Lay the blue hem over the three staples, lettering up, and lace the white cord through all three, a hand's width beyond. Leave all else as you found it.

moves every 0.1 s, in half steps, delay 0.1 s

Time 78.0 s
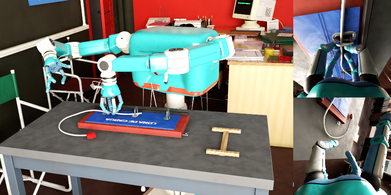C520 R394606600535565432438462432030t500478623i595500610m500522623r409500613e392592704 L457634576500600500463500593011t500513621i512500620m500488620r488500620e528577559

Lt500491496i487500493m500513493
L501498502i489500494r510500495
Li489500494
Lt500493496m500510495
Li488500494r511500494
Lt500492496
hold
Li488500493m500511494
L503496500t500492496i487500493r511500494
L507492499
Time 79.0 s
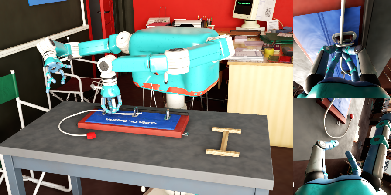C520 R394606600535565432438462432030t500478623i595500610m500522623r409500613e392592704 L457634576500600500463500593004t500510621i509500620m500492619r492500619e528577559

L520490497t500491495r512500493
L536490497i487500492m500512493
L550494496
L559496494
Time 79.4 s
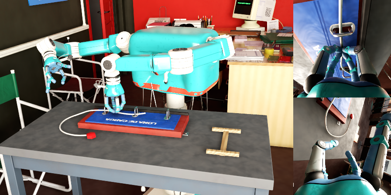C520 R394606600535565432438462432030t500478623i595500610m500522623r409500613e392592704 L463633575500600500463500593004t500509621i508500620m500492620r493500620e531577555

L557498491
L548498487
L534498491
L516496495
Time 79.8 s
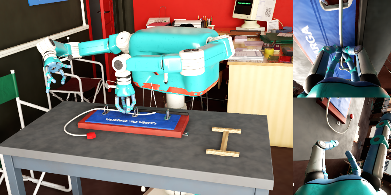C520 R394606600535565432438462432030t500478623i595500610m500522623r409500613e392592704 L474633573500600500463500593004t500509621i508500620m500492620r493500620e542576547

L504496499
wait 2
Lt500492496i488500493m500510494r511500494
Lt500497499i495500498m500504498r504500498
L501486502t500510501i510500502m500489502r489500502
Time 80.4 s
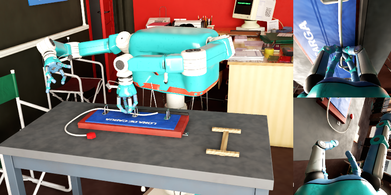C520 R394606600535565432438462432030t500478623i595500610m500522623r409500613e392592704 L475633572500600500463500593004t500510621i509500621m500492620r493500620e542576547

L501468502t500515502i516500503m500483503r483500503
L512450498500496500500t500516502i518500502m500482503r481500503
L532440495500488500500t500509501i511500501m500489502r489500502
L557452488500482500500t500503500i504500500
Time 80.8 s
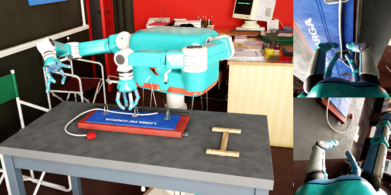C520 R394606600535565432438462432030t500478623i595500610m500522623r409500613e392592704 L478624572500600500459500591036t500525623i524500623m500476623r476500623e545571545

L579484480500484500500
L573512483500490500500t500499500
L544528491
L516526498
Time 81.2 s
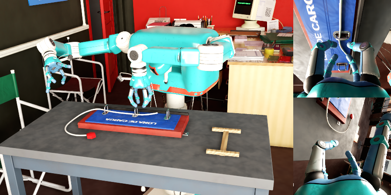C520 R394606600535565432438462432030t500478623i595500610m500522623r409500613e392592704 L491625569500600500452500588036t500525623i525500623m500475623r475500623e558571540

L503512500
L501502502
hold
L501498502
hold
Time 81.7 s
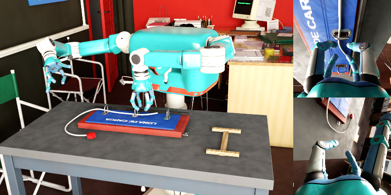C520 R394606600535565432438462432030t500478623i595500610m500522623r409500613e392592704 L491627568500600500452500588036t500525623i525500623m500475623r475500623e558572540

hold
L506504498500486500500t500495500i496500500m500505500r505500500
L508510494500470500500
L511516491500460500500t500495500i496500500r505500500
L512520493500458500500t500495500i496500500m500505500r505500500
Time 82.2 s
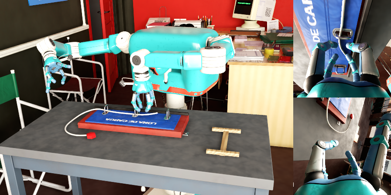C520 R394606600535565432438462432030t500478623i595500610m500522623r409500613e392592704 L493629567500600500440500580029t500521623i522500623m500479623r479500623e560574539

L509524495500470500500i496500500m500505500r504500500
L504524499t500495500i492500500m500505500r505500500
L501514502t500495500i495500500m500505500r505500500
Lt500495500i495500500m500505500r505500500
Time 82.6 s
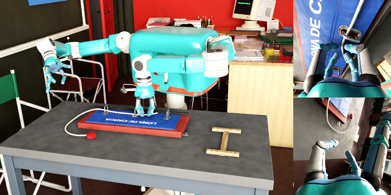C520 R394606600535565432438462432030t500478623i595500610m500522623r409500613e392592704 L494634566500600500427500568018t500515623i516500623m500484623r484500623e561576539

Lt500499500i499500500m500501500r501500500
Lt500495497i491500496m500508496r509500496
Lt500490495i484500492m500515492r516500492
Lt500487493i481500489m500519489r520500489
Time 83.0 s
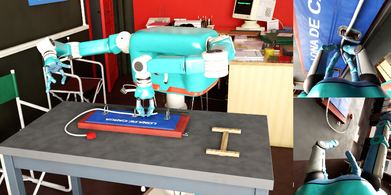C520 R394606600535565432438462432030t500478623i595500610m500522623r409500613e392592704 L494634566500600500427500568009t500511622i512500622m500489622r489500622e561576539

L503492500500504500500m500516491r516500490
L506486498500508500500r514500491
L509484498500524500500
L513484500500540500500
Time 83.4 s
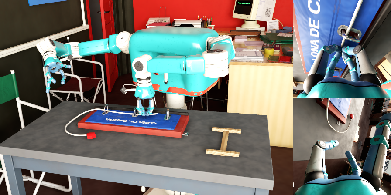C520 R394606600535565432438462432030t500478623i595500610m500522623r409500613e392592704 L495633566500600500430500572006t500509622i510500621m500490621r493500621e562575538

L517484499500550500500
L519484498500550500500
L522486498500546500500m500516490
L522488498500538500500
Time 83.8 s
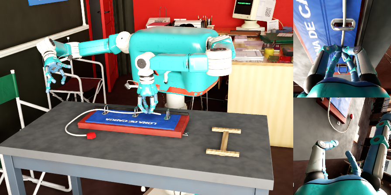C520 R394606600535565432438462432030t500478623i595500610m500522623r409500613e392592704 L498630566500600500460500592006t500509622i510500621m500490622r493500621e565574537

L514492499500522500500
L506496501
hold
hold
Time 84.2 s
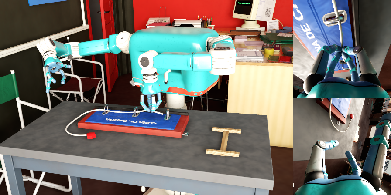C520 R394606600535565432438462432030t500478623i595500610m500522623r409500613e392592704 L500629565501600500473500596006t500509622i510500621m500490622r493500620e567574537

hold
L514498499498498497500
L527498496495498491500
L533500494493496482500
L531502493491496479500
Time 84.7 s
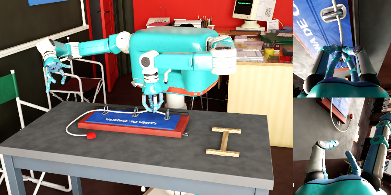C520 R394606600535565432438462432030t500478623i595500610m500522623r409500613e392592704 L504629564505600498472504596006t500509622i510500621m500490622r493500620e568573537

L526502494488496476500
L523502494490494478500i484500491
L515500496493496485500t500493496i489500494m500511494r509500495
L506496501t500501500i499500499m500501499r498500500
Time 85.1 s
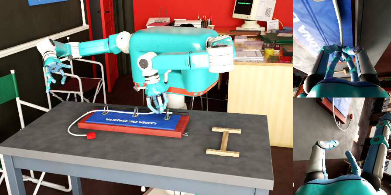C520 R394606600535565432438462432030t500478623i595500610m500522623r409500613e392592704 L510630563522597491469515594006t500509622i510500621m500490622r493500620e564571538

L497486502500500500500t500508501i507500501m500493501r490500502
L488474504501498504500i507500502m500493502r490500503
L469472509504488515500t500516501i516500502m500485502r483500503
L450478514507480528500t500510501i511500501r488500501
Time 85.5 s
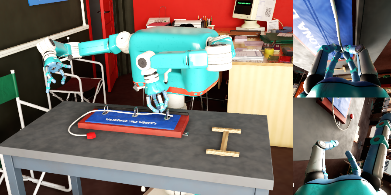C520 R394606600535565432438462432030t500478623i595500610m500522623r409500613e392592704 L508627563520598492468515594018t500516623i515500623m500485623r485500622e563570538

L438490519509478531500m500492500r492500500
L438498519508480527500
L450504517505488516500
L466508512
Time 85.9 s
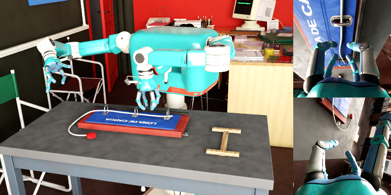C520 R394606600535565432438462432030t500478623i595500610m500522623r409500613e392592704 L495626567501600499453501588036t500525623i525500623m500476623r476500623e560572539

L484506505
hold
L501498502
hold
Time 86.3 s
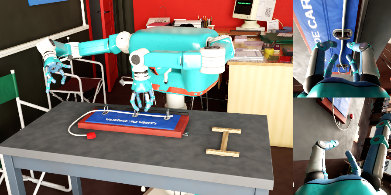C520 R394606600535565432438462432030t500478623i595500610m500522623r409500613e392592704 L492627568500600500452500588036t500525623i525500623m500475623r475500623e558573539

hold
L500512500500506500500t500494500i495500500m500505500r505500500
L500528500500512500500
L500534500500510500500t500494500i495500500m500505500
L500528500t500495500i495500500m500505500r505500500
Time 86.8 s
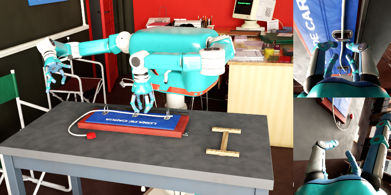C520 R394606600535565432438462432030t500478623i595500610m500522623r409500613e392592704 L491631568500600500457500590028t500520623i522500623m500479623r479500623e558576539

L500514500t500498499i498500499m500502499r502500499
Lt500494498i491500497m500509497r509500497
L503504500t500489495i485500493m500515493r515500493
Lt500486493i481500490m500519490r518500490
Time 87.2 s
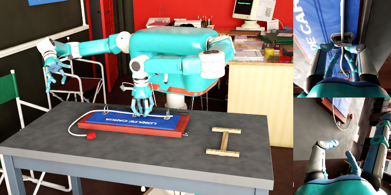C520 R394606600535565432438462432030t500478623i595500610m500522623r409500613e392592704 L491634567500600500457500590017t500515622i516500622m500485622r484500622e558577539

Li486500492m500514492r514500492
Li489500494m500510495r510500495
hold
L503496500
L506492501
L512488498t500493497m500510494r510500494
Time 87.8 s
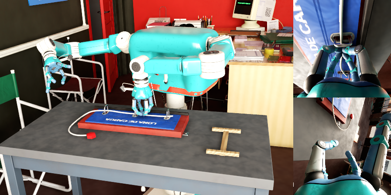C520 R394606600535565432438462432030t500478623i595500610m500522623r409500613e392592704 L491634567500600500457500590003t500509619i509500619m500492619r492500619e558577539

L525490496i489500494
L539494492
L551496490t500492496i489500494m500511494r511500494
L557496488
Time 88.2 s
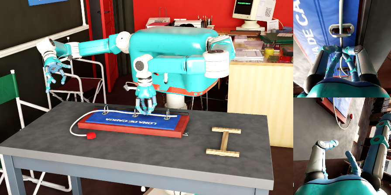C520 R394606600535565432438462432030t500478623i595500610m500522623r409500613e392592704 L498633566500600500457500590003t500509620i509500619m500492619r492500619e566576537

L551498487i488500494
L540498489
L523498494t500495497i492500496m500507496r507500496
L507494499t500504501i502500501m500497501r497500501
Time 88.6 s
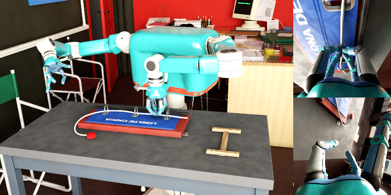C520 R394606600535565432438462432030t500478623i595500610m500522623r409500613e392592704 L507633563500600500457500590003t500508620i508500620m500492620r492500620e575576536

L495480504t500516502i515500502m500484503r484500503
L484464505500498500500t500517503i518500503m500482503r482500503e483476504
L453462515500492500500i515500503m500485503r486500503e453474509
L426468523500490500500t500505501i507500501m500493501
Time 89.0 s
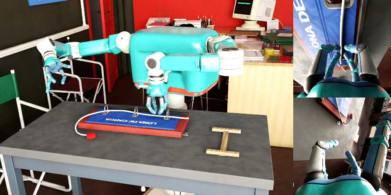C520 R394606600535565432438462432030t500478623i595500610m500522623r409500613e392592704 L505629564500600500456500590030t500522623i521500622m500479622r479500622e570572537

L429488523500492500500t500501500
L450504517
L473506508
hold
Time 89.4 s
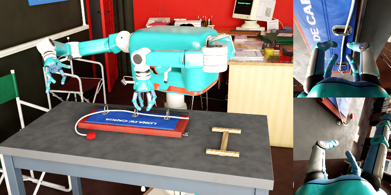C520 R394606600535565432438462432030t500478623i595500610m500522623r409500613e392591704 L492627568500600500452500588036t500525623i524500623m500475623r475500623e558572540

hold
hold
L502512503500514500500t500496500i496500500m500504500r505500500
L502526503500526500500t500495500m500505500
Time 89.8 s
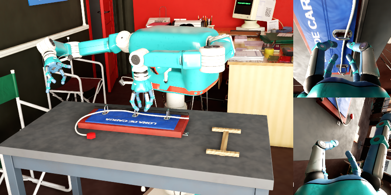C520 R394606600535565432438462432030t500478623i595500610m500522623r409500613e392591704 L491627568500600500453500588036t500525623i524500623m500475623r475500623e558573540

L502530503500522500500t500495500i495500500r506500500
L501528502500510500500t500492500i492500500m500508500r506500500
L501518502t500495500i490500500m500505500r506500500
Lt500495500i495500500m500505500r506500500
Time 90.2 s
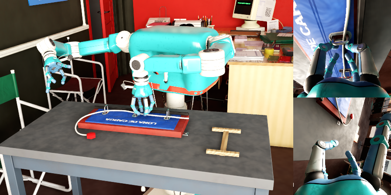C520 R394606600535565432438462432030t500478623i595500610m500522623r409500613e392591704 L491634568500600500464500593022t500517623i518500623m500482623r482500623e558576540

Lt500495500i495500500m500505500r506500500
Lt500499500i499500500m500502500r502500500
Lt500494497i491500496m500509496r509500496
Lt500490494i484500491m500516491r516500491
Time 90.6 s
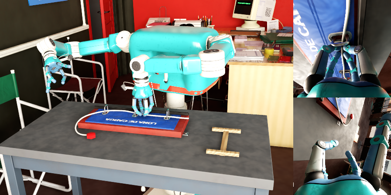C520 R394606600535565432438462432030t500478623i595500610m500522623r409500613e392591704 L492634568500600500464500593013t500513623i513500623m500486623r487500623e558576540

Lt500487493i480500489m500519489r519500489
L503498500i483500490
L507494499m500515491
L513490497
